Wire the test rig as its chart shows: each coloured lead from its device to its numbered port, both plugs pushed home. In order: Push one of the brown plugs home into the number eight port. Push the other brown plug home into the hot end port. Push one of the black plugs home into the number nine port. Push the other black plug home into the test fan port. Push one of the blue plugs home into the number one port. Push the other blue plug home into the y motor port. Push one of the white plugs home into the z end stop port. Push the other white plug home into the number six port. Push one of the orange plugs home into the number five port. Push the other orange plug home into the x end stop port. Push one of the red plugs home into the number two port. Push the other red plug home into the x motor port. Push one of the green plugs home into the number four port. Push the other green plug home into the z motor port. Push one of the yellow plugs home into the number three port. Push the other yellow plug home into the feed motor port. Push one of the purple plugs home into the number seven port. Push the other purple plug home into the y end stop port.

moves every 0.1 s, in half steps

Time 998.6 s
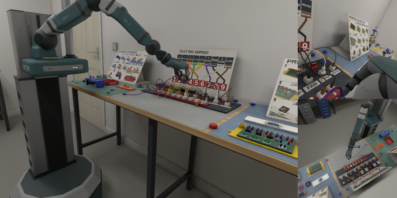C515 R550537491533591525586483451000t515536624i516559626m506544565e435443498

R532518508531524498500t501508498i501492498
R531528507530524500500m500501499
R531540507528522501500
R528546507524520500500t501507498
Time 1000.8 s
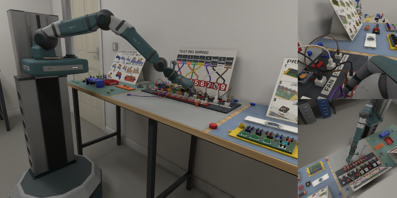C515 R562556500545576547569505427001t515537624i516559626m506545564e446464500

R500510500
R499512501
hold
Rt500508497i501491497
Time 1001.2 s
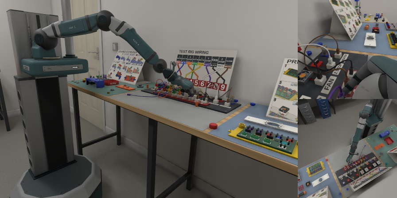C515 R562557500546575548568505427000t515537624i516559626m506545564e446465500

Rt501510497i502490497
Rt501511496i502488496m500500499
Rt501514495i502487495
R500508503t502522491i504479491
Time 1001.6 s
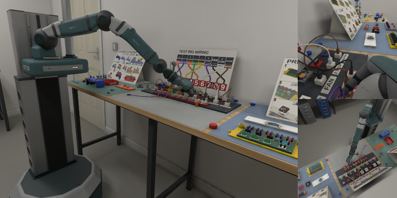C515 R562557500546575548568505427000t515537624i516558626m507545563e446465500

R501510504t503529487i505471486
R503512506i503471486
R503512503t503529487
R500514500
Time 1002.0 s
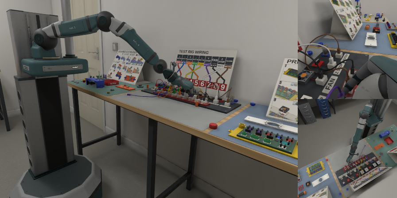C515 R562557501546575548568505427000t515537624i517558626m507545563e446466500

R494516497
R492516497
hold
R499514501
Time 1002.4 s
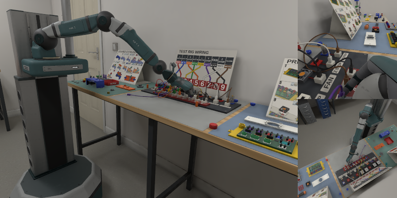C515 R561558500546575548568505427000t515538624i516558626m507545563e446466500

R503516506
R503516506
R501514504500500503500
R496516501
R493518498
